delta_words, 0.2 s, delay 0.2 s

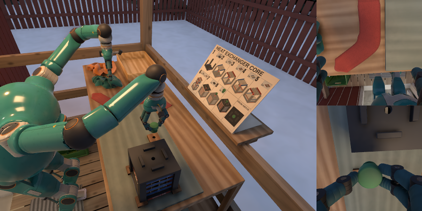R 7 537 558, 1 100 0, -93 1 -37, 27, tips 0 -23 145, 12 21 147, -12 21 146. L -263 526 981, 0 100 0, 26 0 -96, 126, tips 0 75 145, 12 -74 147, -12 -74 147. Camera 770, 3 61 79, 100 -4 0

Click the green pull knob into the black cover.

R left 1 up 20 near 68 tipaway 0 close 15t500524491i500481493m500483494 L right 0
